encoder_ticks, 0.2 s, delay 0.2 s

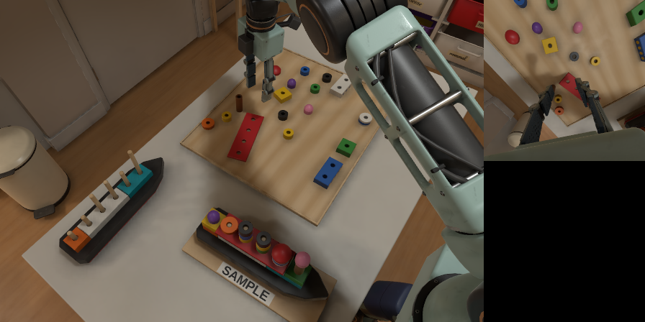R joints 18 63 -23 59 24 63 66, 598 -308 121, 0 2 -100, -96 29 1, 54. Torso joints 386. Base. Camera 218 230 767, 35 -42 -83, -79 -61 -2
2252,2761,1787,2724,2321,2763,2802,54,386,0,0,2048

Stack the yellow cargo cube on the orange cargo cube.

2349,2866,1782,2559,2318,2809,2785,54,386,0,0,2048
